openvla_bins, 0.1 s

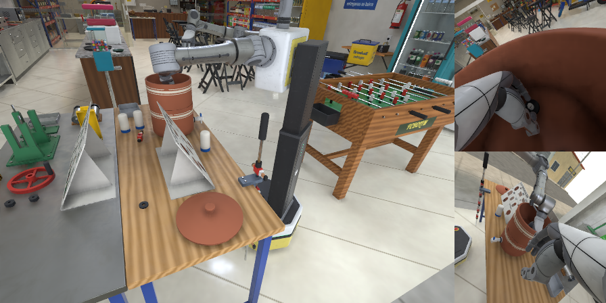R -240 -618 1473, -4 84 54, -30 51 -81, 36, tips 14 25 134, 25 77 136, 6 77 136, -11 43 71. L -326 -333 1384, 11 85 52, 26 48 -84, 15, tips 16 -29 122, 18 -73 123, 7 -47 75, -11 -44 66. Base. Camera 1481, 4 -84 -54

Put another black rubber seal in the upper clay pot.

128 128 128 128 128 128 89 128 128 128 128 128 128 128 128 128 128 128 128 128 128 128 128 128 128 29 128 128 128 128 128 128 128 128 128 128 128 128 128 128 128
